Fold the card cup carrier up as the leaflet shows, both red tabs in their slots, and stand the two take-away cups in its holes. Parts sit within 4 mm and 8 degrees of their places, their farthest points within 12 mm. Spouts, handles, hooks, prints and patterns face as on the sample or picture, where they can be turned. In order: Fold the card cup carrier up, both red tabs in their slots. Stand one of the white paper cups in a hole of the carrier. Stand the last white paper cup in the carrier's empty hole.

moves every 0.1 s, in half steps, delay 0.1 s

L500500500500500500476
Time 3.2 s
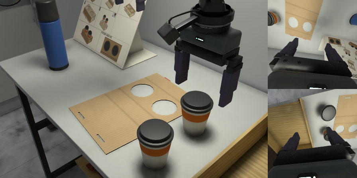C534 R531577361500600500434500575094e518479295 L494568469500600500434500575094e414540434

R500500500498496499500 L497506495501496496500
R500502500500492497500 L491512483502490488500
R497504500498486496500 L485522473502484481500
R497506500497482495500 L483526466503480474500
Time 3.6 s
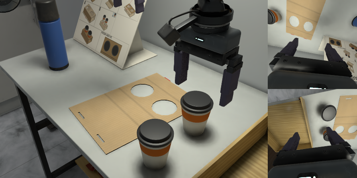C534 R531577361501600499431501572094e518479295 L492570466506600501430503572089e412543432

R498504503496478492500 L480528464505478471500
R498504503496476492500 L479528463504476470500
R499506504496476492500 L479528465502476471500
R499506502495476491500 L480526467502476471500
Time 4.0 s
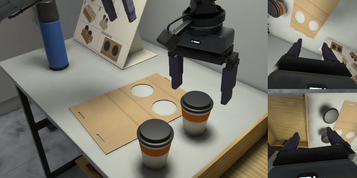C534 R530578362507600497420507559094e519479297 L488576458527596507421518559070e398556423

R499504502495476491500 L480526467505476471500
R498504503496476492500 L479524465505476471500
R499506504496476492500 L480524467504478470500
R498506503496476492500 L480524467504478470500
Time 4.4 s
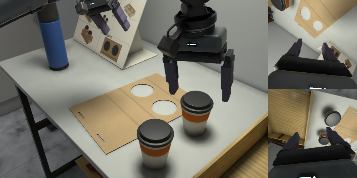C534 R530580363515599496411515543094e519479299 L484581451546587517418535545070e380565418

R498504503496476492500e501492508 L480524467502476471500
R499504504496476492500 L479522468502476471500
R499504504496476492500 L479522465504476470500
R498506503496476492500 L476524466504478470500
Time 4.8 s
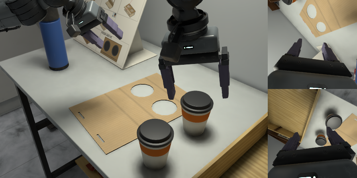C534 R530581363521598496406522525094e519478301 L479586443560575528421552531070e361568424

R499504504496476492500 L475526467504478472500
R500504503496478492500 L476526466504476472500
R499504502498482493500 L478522470504478475500
R499504502498488496500 L480516477503484480500
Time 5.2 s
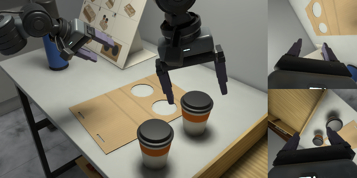C534 R530582364528596498404528507094e520479303 L474592436569559542429568519070e354567431

R499502502498492499500 L488508486503490487500
hold
hold
hold
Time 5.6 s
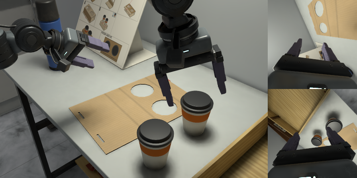C534 R529582364529596499404529502094e520479303 L471593433571553547434573516070e352568426

hold
B503502501
B511508502
L500500503 B522516504
B532524507
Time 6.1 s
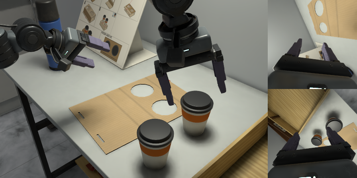C534 R530582366529596498404529502094e520479305 L472593435570553547434573516070e352568428

B540530509
B546534509
B549536509
B549536510
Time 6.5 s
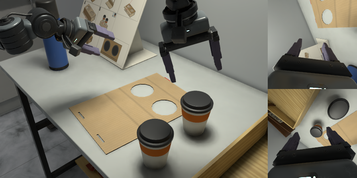C534 R534582391529596499404529500094e526479329 L474593458569553549434573514070e355568448

R500500500 B546535510
B541531509
B533525507
B524518505
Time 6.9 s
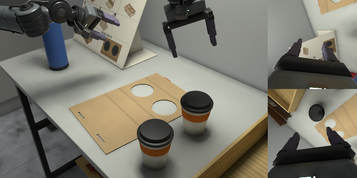C534 R538582421529596500404529497094e532479358 L476593486568553551433573513070e357568472

B514510503
hold
hold
hold
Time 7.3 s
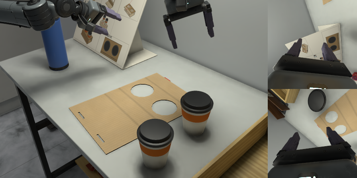C534 R539582431529596500404529496094e534479369 L477593496567553551433573512070e358568480

hold
hold
hold
R497508506499498501500 L495508487492500500500
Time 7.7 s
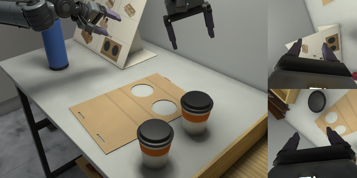C534 R539582430529596500404529496094e533479368 L477593495567553551433573512070e358568480

R494516513500494503500 L490518472480500501500
R490522520499492504500 L484526461473498503500
R488528525499492504500 L484532455469498502500
R486534530499490504500 L484532453465498500500
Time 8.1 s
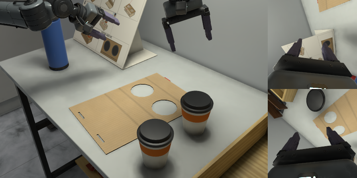C534 R538585433527596501404527492094e534480371 L475597490566560545432573502070e355568477

R483536533497488506500 L482532451465498500500
R483538536499486507500 L485532451466500502500e468498482
R485538535499486507500 L485530451465500503500e466496478
R483538533499486507500 L484528453463500502500e466496463
